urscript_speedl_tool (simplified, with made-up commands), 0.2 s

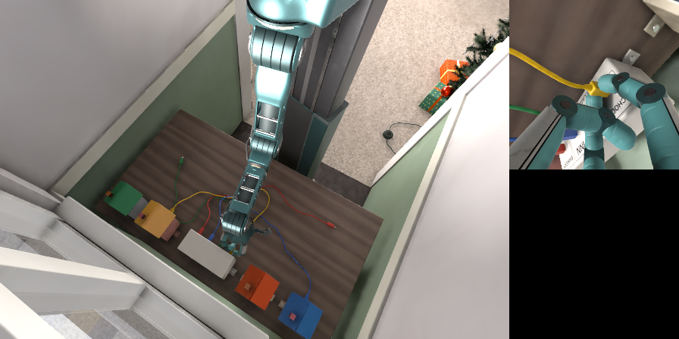R -79 1038 166, -24 89 -38, -48 -45 -76, 20, tips 0 29 104, 12 7 153, -11 6 153. Base. Camera 1083, 0 91 41, 100 1 0

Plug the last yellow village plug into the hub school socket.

speedl(in_tool([0.000, 0.012, 0.008, 0.00, 0.00, 0.00]), a=5)
rq_move(246)
set_thumb([0.000, 0.001, 0.005])
set_index([-0.017, -0.013, -0.009])
set_middle([0.017, -0.011, -0.005])
set_base([0.000, 0.000, 0.00])
